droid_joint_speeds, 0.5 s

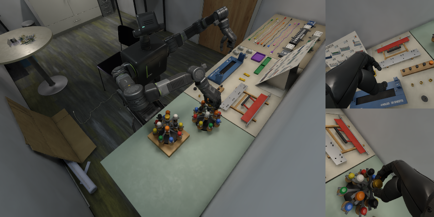R joints 117 21 -92 90 -100 71 -128, 561 5 212, 0 -1 -100, 93 36 0, 22, tips 15 28 124, 24 64 125, 6 66 124, -10 41 66, -21 39 59. L joints 126 89 -78 115 94 -89 40, 400 398 279, 3 -20 -98, -99 -15 0, 21, tips 15 -22 124, 15 -72 126, 6 -43 74, -10 -40 66, -21 -39 59. Torso joints 200. Base. Camera 788 -553 913, -46 40 -80, 71 70 -6

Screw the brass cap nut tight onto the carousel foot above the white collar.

[0.12, -0.58, -0.19, -0.52, 0.06, 0.95, 1.61, 0.94, 0.003, 0.003, -0.002, 0.000, -0.002, -0.001, 0.000, -0.003, -0.001, -0.002, 0.000, -0.006, 0.001, 0.000, -0.003, 0.00, -0.01, 0.00, 0.00, 0.00, 0.00, 0.01, 0.79, 0.000, 0.000, 0.000, 0.000, 0.000, 0.000, 0.000, 0.000, 0.000, 0.000, 0.000, 0.000, 0.000, 0.000, 0.000, 0.000, 0.000, 0.000, 0.000]
